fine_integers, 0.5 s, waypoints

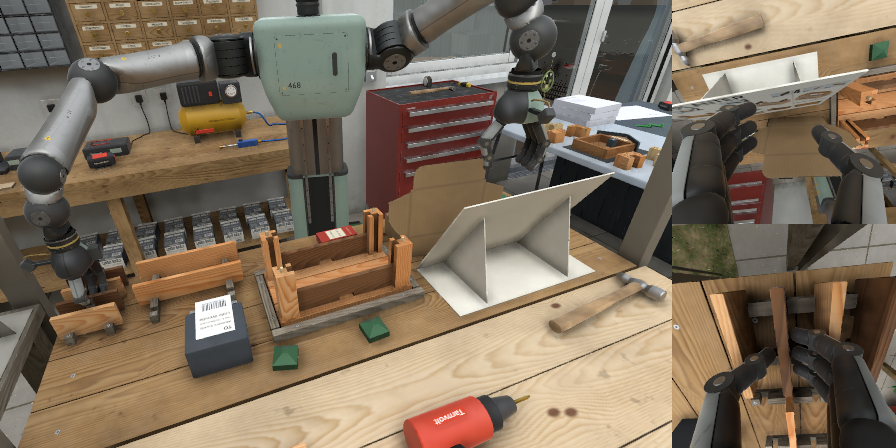R 533 -568 922, 0 1 -100, -97 -25 -1, 18, tips 0 -19 144, 23 16 146, 0 17 146, -23 17 146. L 541 383 1191, 0 0 -100, 0 -100 0, 64, tips 0 42 145, 23 -40 147, 0 -40 147, -23 -40 147. Base. Camera 1257 -44 1498, -86 7 -51, 10 99 -4
53276,-56819,92225,-24720,19250,20,1771,0,-1884,14411,2303,1647,14595,0,1657,14585,-2303,1703,14584,54138,38284,119097,-31403,-4,31,6375,0,4194,14482,2303,-3950,14683,0,-3951,14683,-2303,-3951,14683,0,0,0

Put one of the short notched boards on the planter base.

53268,-56831,92236,-24720,19253,16,632,0,-1306,14458,2303,965,14638,0,979,14650,-2303,1023,14648,54134,38287,119096,-31413,-3,32,6376,0,4153,14480,2303,-3988,14686,0,-3988,14686,-2303,-3988,14686,-7,-10,-2
